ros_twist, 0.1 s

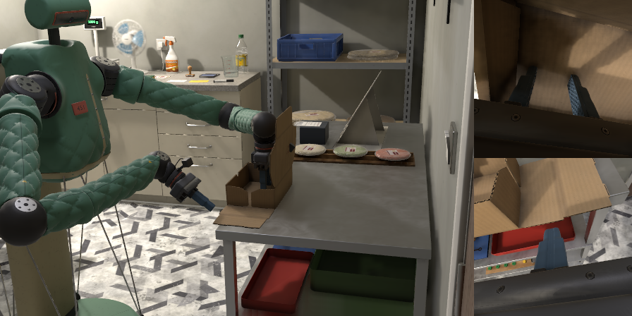R 662 -179 17, 81 -1 -59, 0 -100 1, 0. L 779 53 15, 0 0 -100, -3 -100 0, 45. Base. Camera 1243 -1705 666, -29 91 -29, 95 29 -4

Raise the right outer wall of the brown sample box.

right_twist: {linear: {x: -0.006, y: -0.004, z: 0.000}, angular: {x: 0.00, y: 0.00, z: 0.00}}
right_gripper: {position: 0.000}
left_twist: {linear: {x: 0.000, y: 0.000, z: 0.000}, angular: {x: 0.00, y: 0.00, z: 0.00}}
left_gripper: {position: 0.045}
cmd_vel: {linear: {x: 0.000, y: 0.000}, angular: {z: 0.00}}
